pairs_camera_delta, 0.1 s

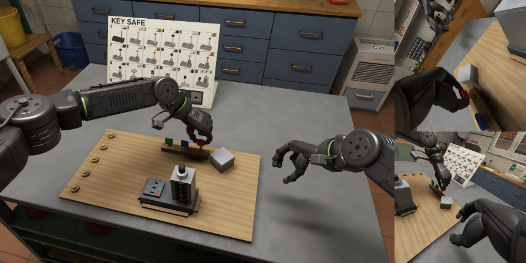R 197 92 624, -39 72 57, -19 -67 71, 34, tips 12 16 104, 20 63 105, 5 63 105, -8 34 55, -18 33 50. L 10 28 788, 5 60 80, -97 -17 18, 9, tips 13 -24 104, 13 -55 105, 6 -37 55, -8 -34 50, -18 -34 45. Base. Camera 638, -1 -73 -69

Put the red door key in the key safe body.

R: position x=+0 y=+0 z=+0 grip=-1 thumb thumb_x=+0 thumb_y=+0 thumb_z=+0 index index_x=+0 index_y=+0 index_z=+0 middle middle_x=+0 middle_y=+0 middle_z=+0 ring ring_x=+0 ring_y=+0 ring_z=+0 little little_x=+0 little_y=+0 little_z=-1 | L: position x=-3 y=-7 z=-13 rotation rx=-0.1 ry=+0.0 rz=+0.1 grip=-9 thumb thumb_x=+2 thumb_y=-15 thumb_z=-4 index index_x=+2 index_y=+14 index_z=-4 middle middle_x=+0 middle_y=+0 middle_z=-1 ring ring_x=+0 ring_y=-1 ring_z=-2 little little_x=+0 little_y=+0 little_z=+0 | base forward=+0 left=+0 turn_left=+0.0
